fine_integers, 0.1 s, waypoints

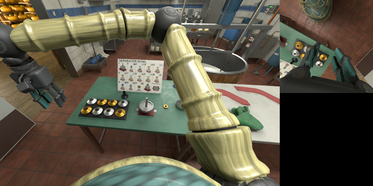R 507 244 345, 0 0 -100, 14 99 0, 46. Head -16 42. Camera 130 -23 653, 71 -20 -68, -28 -96 0
50661,24402,34454,2244,31334,60,4636,-2806,7415

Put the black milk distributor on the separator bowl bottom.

56279,18624,29454,3061,31266,62,4587,-2725,7415
